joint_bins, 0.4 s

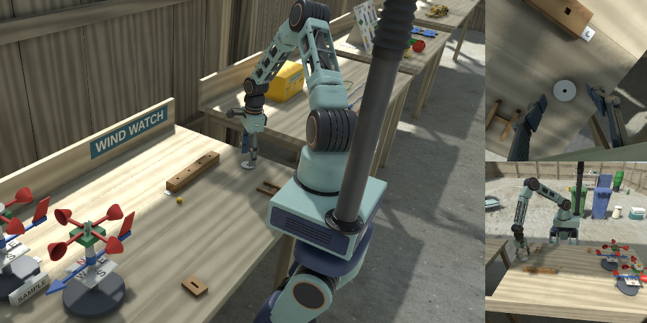R joints 52 52 15 99 -23 31 -70, 415 -330 48, 1 -1 -100, 74 -68 1, 84. Torso joints 421. Base. Camera -249 1006 919, 39 -76 -52, -86 -50 9

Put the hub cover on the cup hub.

126 136 124 127 126 120 130 127 128 128 128 128
